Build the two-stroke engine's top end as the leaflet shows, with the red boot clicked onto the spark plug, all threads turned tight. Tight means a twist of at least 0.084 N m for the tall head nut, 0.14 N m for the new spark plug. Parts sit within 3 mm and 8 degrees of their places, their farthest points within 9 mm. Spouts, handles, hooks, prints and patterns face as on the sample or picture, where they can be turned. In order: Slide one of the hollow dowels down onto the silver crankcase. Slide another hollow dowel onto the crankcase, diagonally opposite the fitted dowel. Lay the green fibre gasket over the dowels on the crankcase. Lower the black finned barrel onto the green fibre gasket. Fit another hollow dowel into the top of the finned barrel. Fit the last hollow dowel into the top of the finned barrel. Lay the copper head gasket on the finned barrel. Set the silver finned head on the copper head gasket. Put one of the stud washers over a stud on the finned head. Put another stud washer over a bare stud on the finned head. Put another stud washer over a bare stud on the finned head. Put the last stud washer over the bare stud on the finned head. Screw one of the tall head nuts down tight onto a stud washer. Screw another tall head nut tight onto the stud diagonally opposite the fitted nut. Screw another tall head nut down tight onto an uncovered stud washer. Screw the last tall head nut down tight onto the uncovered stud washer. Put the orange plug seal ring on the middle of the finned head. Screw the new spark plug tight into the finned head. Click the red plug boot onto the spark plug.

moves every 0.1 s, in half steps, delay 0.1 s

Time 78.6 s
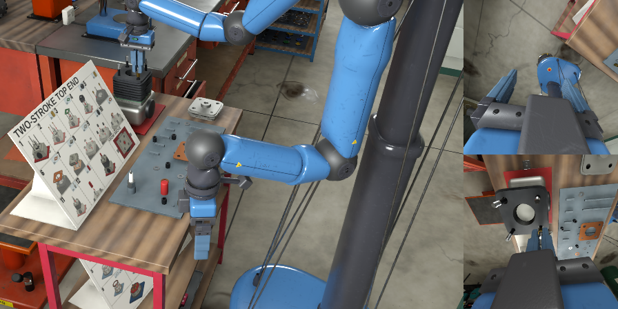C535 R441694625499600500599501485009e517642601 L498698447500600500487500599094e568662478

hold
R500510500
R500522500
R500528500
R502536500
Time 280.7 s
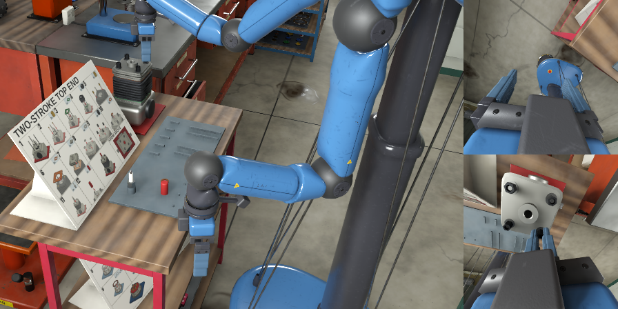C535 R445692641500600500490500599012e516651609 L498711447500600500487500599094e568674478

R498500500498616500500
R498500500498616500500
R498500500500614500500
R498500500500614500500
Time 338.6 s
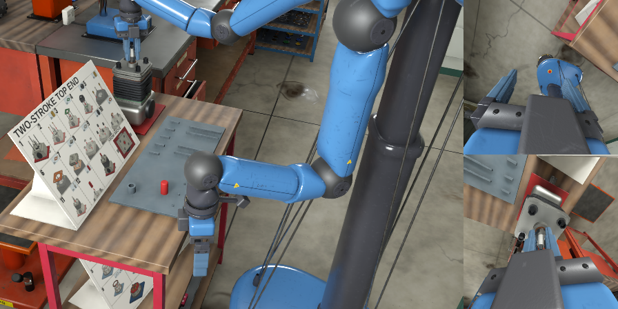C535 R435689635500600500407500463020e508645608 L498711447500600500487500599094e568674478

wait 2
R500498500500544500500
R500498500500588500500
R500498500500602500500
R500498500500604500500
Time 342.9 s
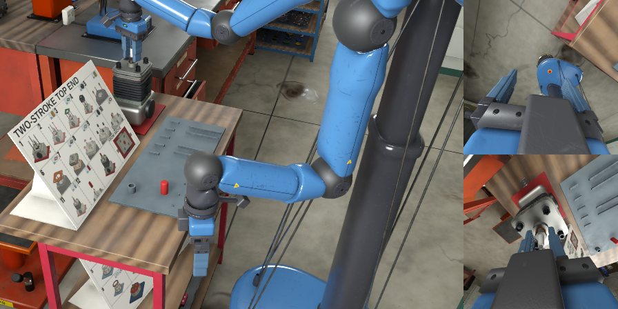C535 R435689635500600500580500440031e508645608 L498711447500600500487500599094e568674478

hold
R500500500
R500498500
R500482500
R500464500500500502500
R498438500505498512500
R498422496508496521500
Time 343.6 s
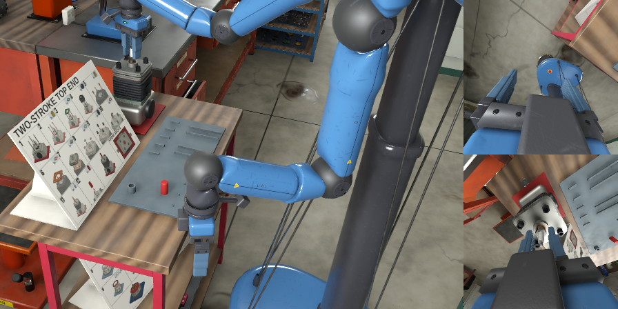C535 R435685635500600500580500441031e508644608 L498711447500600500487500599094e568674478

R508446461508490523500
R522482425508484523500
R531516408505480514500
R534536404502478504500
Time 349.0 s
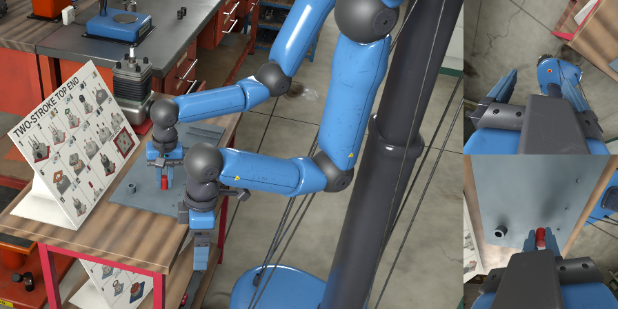C535 R471733534500600500599500516019e542663569 L498705447500600500487500599094e568669477

hold
hold
hold
hold
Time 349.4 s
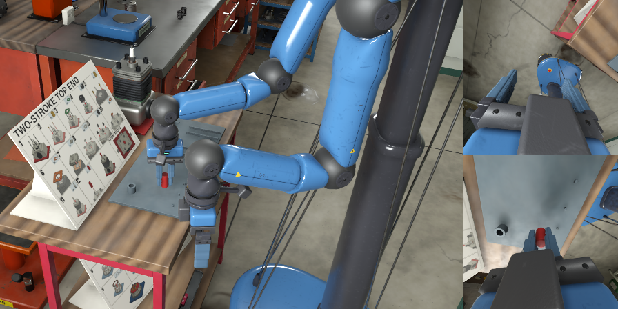C535 R471732534500600500599500516019e542661569 L498704447500600500487500599094e569668478

R495490513500504500500
R489478529500508500500
R481464552500512500500
R475454569500516500500
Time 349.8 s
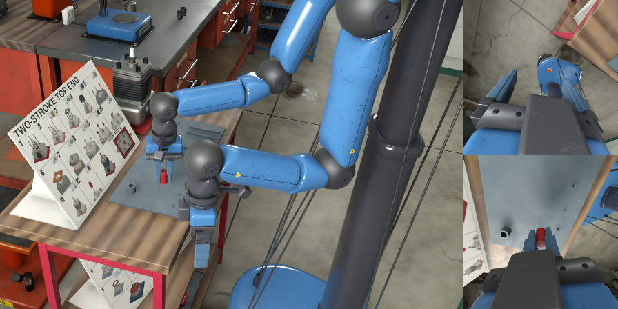C535 R470730537500600500599500513019e542662571 L498704447500600500487500599094e569668478

R472448579500518500500
R471444586500520500500
R469442586502520500500
R467442586502520500500
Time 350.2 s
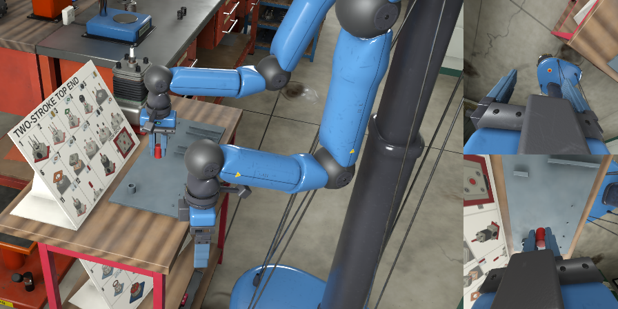C535 R464718554500600499600500500019e541662576 L498704447500600500487500599094e569668478

R469442586502520500500
R469442586500522500500
R469442586500522500500
R467442586502520500500
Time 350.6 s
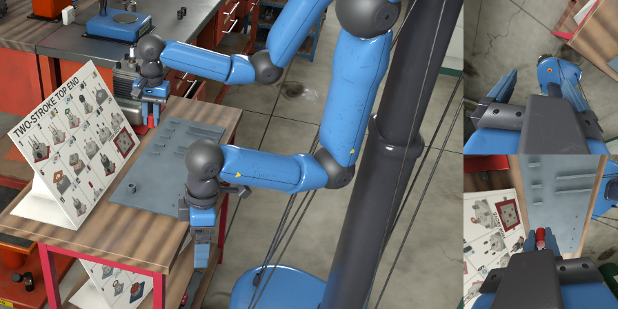C535 R457706573500600500599500484019e536660581 L498704447500600500487500599094e569668478

R469442586502520500500
R469442586500520502500
R467442586501520508500
R465442586501520514500
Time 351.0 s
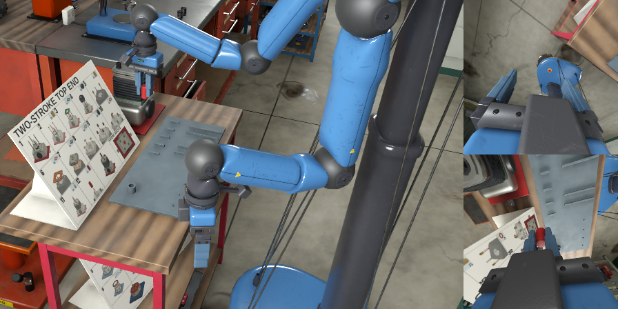C535 R450693592499600500595501469019e527656587 L498704447500600500487500599094e569668478

R467442586503520514500
R467442588503522512500
R465442588503522510500
R467448588501522508500
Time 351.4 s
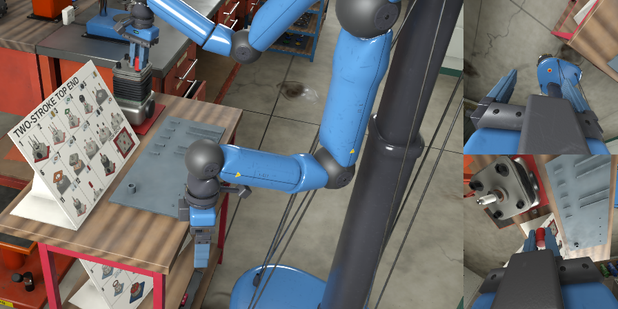C535 R442680611490599502588510454019e521652595 L498704447500600500487500599094e569668478

R469466588500520498500
R474484581497518486500
R482496560494514483500
R490504537494508485500
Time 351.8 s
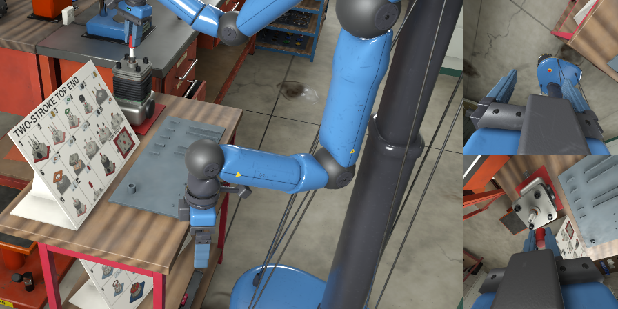C535 R436672630492600503580508441019e511642605 L498704447500600500487500599094e569668478

R496504517497504490500
R500500504
hold
hold
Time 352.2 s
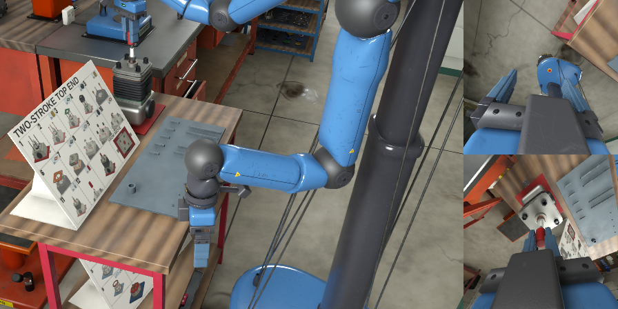C535 R434673635500600500578499437019e506636608 L498704447500600500487500599094e569668478

hold
hold
R500502500
R500502500
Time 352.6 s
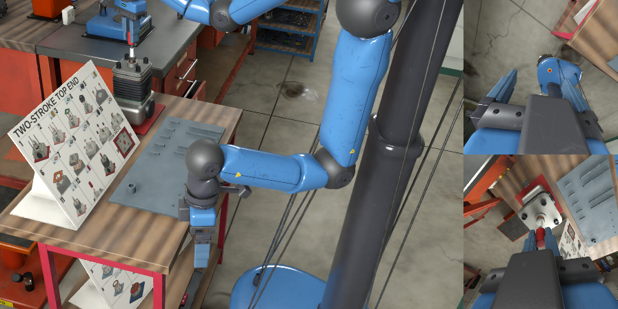C535 R434673635500600500578500437019e506636608 L498704447500600500487500599094e569668478

hold
hold
R502502500
R502506502
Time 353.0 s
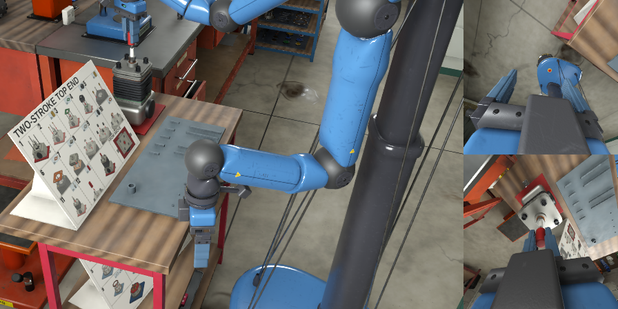C535 R434673635500600500578500437019e506636608 L498704447500600500487500599094e569668478

R500512502
R500514500
R500518498
R502524500
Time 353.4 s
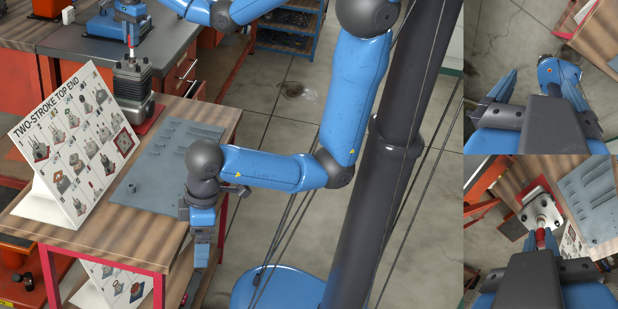C535 R434676635500600500578500437019e507637608 L498704447500600500487500599094e569668478

R502522500
R500518500
R500516500
R500516500
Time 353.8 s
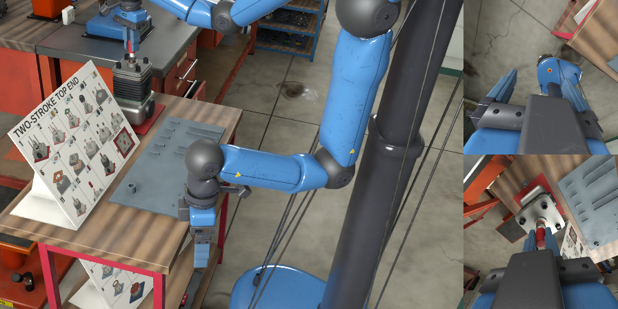C535 R435681635500600500578500437019e508638608 L498704447500600500487500599094e569668478

R500518500
R500526500
R500534500 L496500502
R500540500
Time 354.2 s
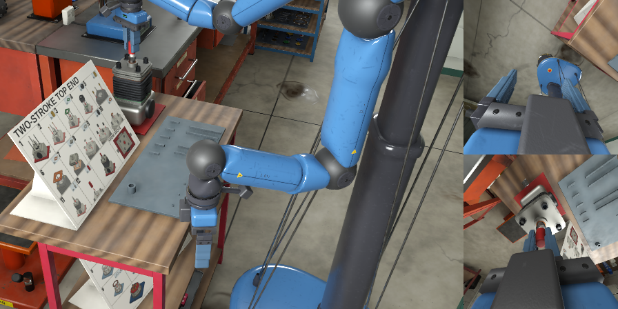C535 R435681635499600501578501437019e508638608 L499704446500600500487500599094e569668478

R500542500
hold
hold
hold
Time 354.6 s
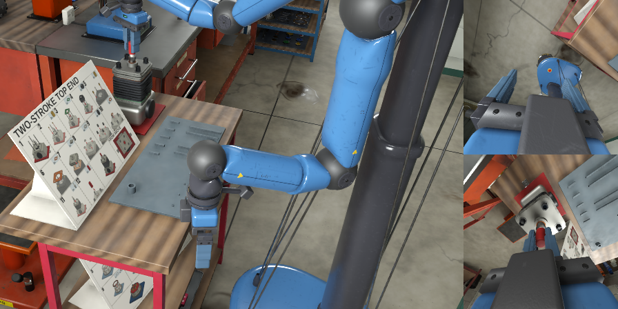C535 R435682635499600501578501437019e508637608 L499704446500600500487500599094e569668478

hold
R500528500
R500516500
R500504500
R500496498
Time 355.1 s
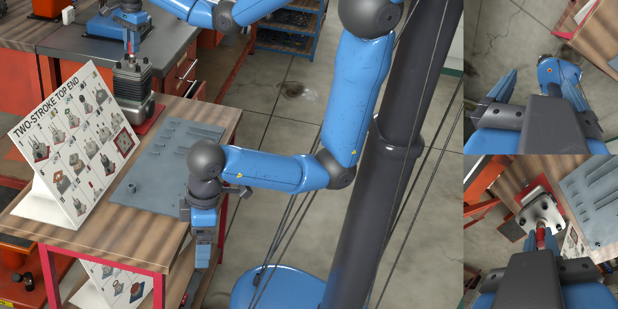C535 R435682635499600500578501437019e508638608 L499704447500600500487500599094e568668478

R500494498500498500500
hold
hold
R500492500500500500500
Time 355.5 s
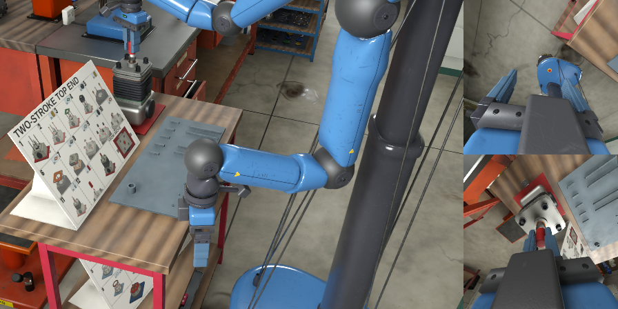C535 R435682635500600500578500438019e508638608 L498704447500600500487500599094e568668477

hold
hold
R502498498
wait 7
R500498500500500500513
hold
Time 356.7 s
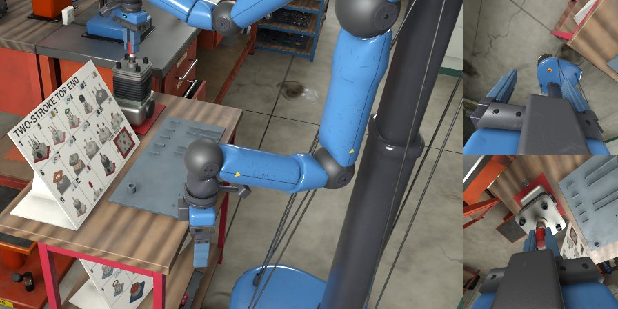C535 R435682635500600500578500438019e508638608 L498704447500600500487500599094e568668478

hold
R502500500
R502496500
R500478500
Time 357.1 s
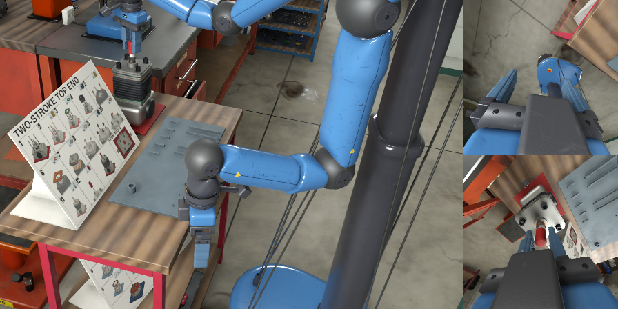C535 R435681635500600500578500438032e508638608 L498704447500600500487500599094e568668478

R500458500500500504528
R508442497506500515500
R521440492511500527500
R548460481511500531500
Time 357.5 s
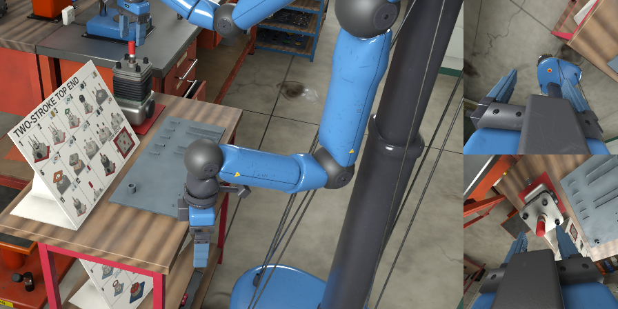C535 R436672635492600503578509438060e510640607 L498704447500600500487500599094e568668478

R570484475511500529500
R576494474508500523500
R568496475506500517500
R548498481505500512500
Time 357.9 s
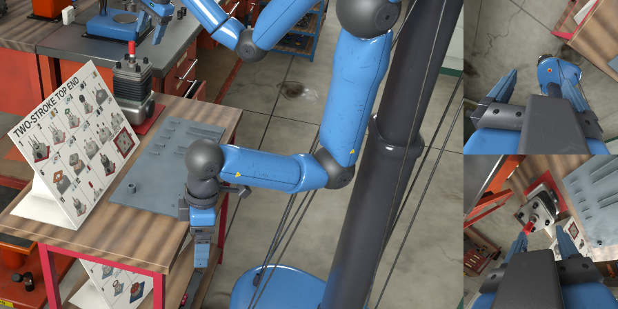C535 R450667630471595511574529439060e527654601 L498704447500600500487500599094e568668478

R529500489503500508500
R514502495
hold
hold
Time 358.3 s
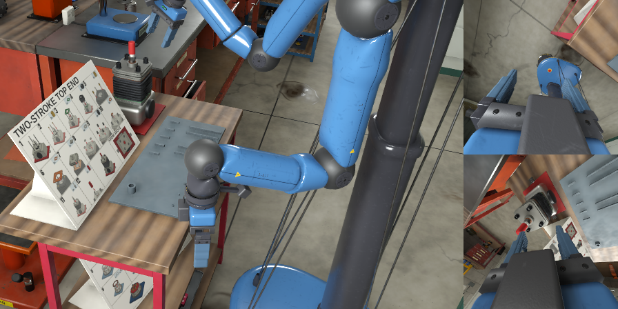C535 R456667627466593512572534440060e536659598 L498704447500600500487500599094e568668478

hold
hold
hold
hold
